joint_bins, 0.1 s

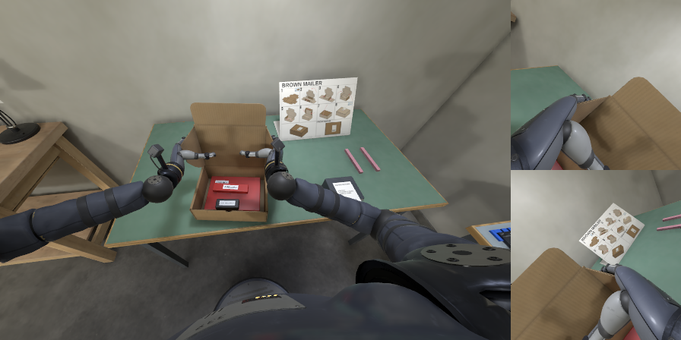R joints 26 34 -52 126 157 79 -27, 555 -125 1065, 82 51 -26, 50 -86 -14, 96, tips 15 -23 117, 21 116 118, 4 117 119, -12 118 115, -28 114 95. L joints 66 47 -93 112 162 45 1, 602 64 1059, 48 -85 -22, -86 -51 8, 96, tips 15 23 117, 21 -117 118, 4 -117 119, -13 -117 115, -28 -114 95. Torso joints 773. Base. Head -13 51. Camera 123 -17 1478, 61 -14 -78, -23 -97 0

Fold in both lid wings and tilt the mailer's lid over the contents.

132 120 127 124 127 136 126 255 128 128 128 128 128 128 128 128 128 128 128 128 128 128 128 130 122 126 128 130 140 127 255 128 128 128 128 128 128 128 128 128 128 128 128 128 128 128 128 128 128 128 128 128
